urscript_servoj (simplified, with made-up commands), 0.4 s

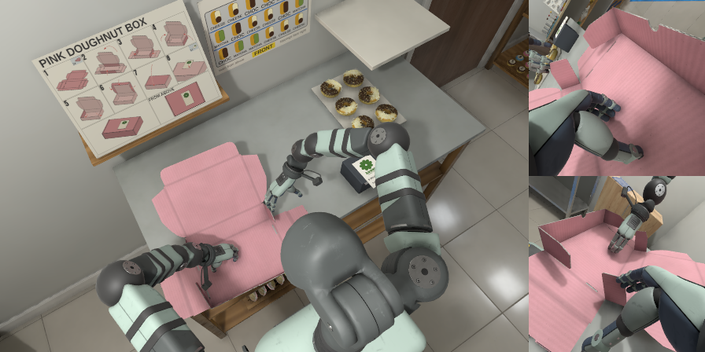R joints 102 33 39 82 18 -40 -105, 484 -172 904, -21 -3 -98, 12 99 -6, 81, tips 13 -15 101, 18 87 105, 4 87 105, -10 88 102. L joints 98 18 28 93 2 -9 -100, 438 90 819, 0 14 -99, -5 99 14, 60, tips 13 -3 105, 18 -75 106, 3 -76 105, -10 -76 102. Torso joints 815. Base. Camera 28 95 1987, 46 -21 -86, -51 -86 -7
right: servoj([1.7779, 0.5815, 0.6830, 1.4239, 0.3056, -0.7000, -1.8245])
right: rq_move(0)
right: set_thumb([0.013, -0.015, 0.101])
right: set_index([0.018, 0.087, 0.105])
right: set_middle([0.004, 0.087, 0.105])
right: set_ring([-0.010, 0.088, 0.102])
left: servoj([1.7069, 0.3058, 0.4900, 1.6318, 0.0303, -0.1647, -1.7386])
left: rq_move(64)
left: set_thumb([0.013, -0.003, 0.105])
left: set_index([0.018, -0.075, 0.106])
left: set_middle([0.003, -0.076, 0.105])
left: set_ring([-0.010, -0.076, 0.102])
set_torso([0.815])
set_base([0.000, 0.000, 0.0000])

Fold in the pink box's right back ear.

right: servoj([1.7258, 0.4695, 0.7552, 1.2763, 0.3086, -0.8517, -1.7099])
right: rq_move(54)
right: set_thumb([0.013, -0.002, 0.104])
right: set_index([0.018, 0.070, 0.106])
right: set_middle([0.004, 0.074, 0.105])
right: set_ring([-0.010, 0.074, 0.102])
left: servoj([1.6963, 0.2894, 0.4840, 1.6191, 0.0491, -0.1611, -1.7314])
left: rq_move(55)
left: set_index([0.018, -0.070, 0.105])
left: set_middle([0.003, -0.087, 0.105])
left: set_ring([-0.010, -0.077, 0.102])
set_base([0.000, 0.000, 0.0002])
